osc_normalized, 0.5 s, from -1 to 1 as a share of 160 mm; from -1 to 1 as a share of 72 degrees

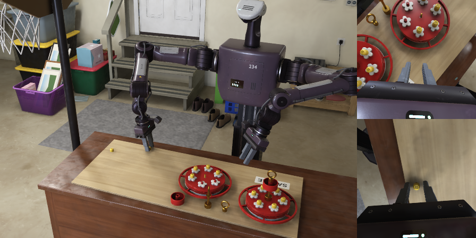R 438 -351 25, 0 21 -98, 100 0 0, 32. L 476 111 108, 27 -32 -91, -76 -65 0, 28. Base. Camera 1754 374 954, -81 -36 -46, -41 91 1

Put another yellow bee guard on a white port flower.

[0.000, 0.000, 0.000, 0.000, 0.000, 0.000, 1.00, 0.000, 0.000, 0.000, 0.000, 0.000, 0.000, 0.49, 0.000, 0.000, 0.000]
